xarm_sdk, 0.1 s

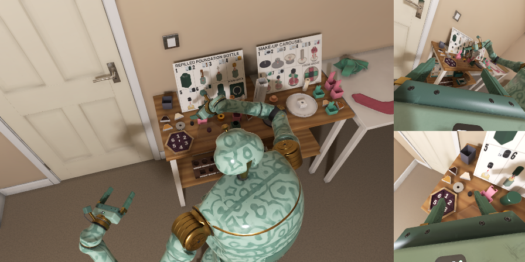R 624 -177 184, 66 23 -72, 32 -95 -1, 68. L 426 361 263, 51 -86 -7, -80 -51 31, 110. Base. Camera -183 367 1338, 49 -33 -80, -61 -79 -5
right.set_servo_cartesian([624.0, -176.6, 184.1, -179.5, -44.2, 18.3])
right.set_gripper_position(529)
left.set_servo_cartesian([425.9, 360.7, 262.6, 102.7, -71.2, 18.8])
left.set_gripper_position(850)
base.move(0.0, 0.0, 0.0)

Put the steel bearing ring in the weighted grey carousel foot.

right.set_servo_cartesian([651.4, -157.2, 137.7, -180.0, -41.7, 14.6])
left.set_servo_cartesian([425.7, 360.9, 262.6, 102.6, -71.2, 18.9])
base.move(0.0, 0.1, 0.0)
